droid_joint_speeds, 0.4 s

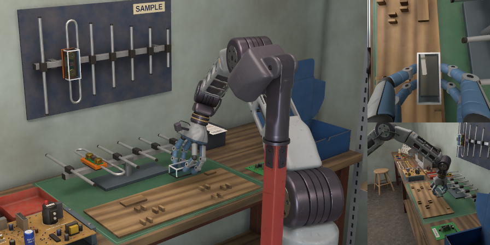R joints 22 48 78 23 64 -30, 937 -153 73, 1 37 -93, 100 -5 -1, 38, tips 18 -27 146, 18 28 146, -18 27 146, -18 -27 146. Torso joints 318. Base. Camera -452 968 806, 74 -60 -31, -63 -78 0

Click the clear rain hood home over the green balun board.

[-0.22, -0.23, -0.01, 0.08, -0.14, 1.00, 0.82, 0.000, 0.000, 0.000, 0.000, 0.000, 0.000, 0.000, 0.000, 0.000, 0.000, 0.000, 0.000, 0.000, 0.000, 0.000, 0.000]
